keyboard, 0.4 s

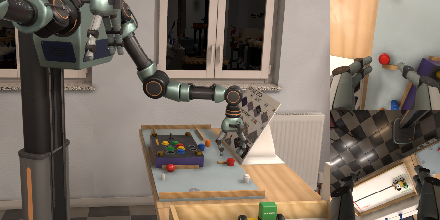R -145 115 1075, 0 100 0, 31 0 95, 126, tips 0 -75 146, 12 74 147, -12 74 147. L 283 578 1719, 0 100 0, -96 0 -26, 57, tips 0 37 145, 12 -36 146, -12 -37 146. Base. Camera 649, 1 23 97, 100 -2 0

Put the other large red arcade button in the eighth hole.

L> f28 x32 thumb 0 -7 0 index 0 7 0 middle 0 7 0
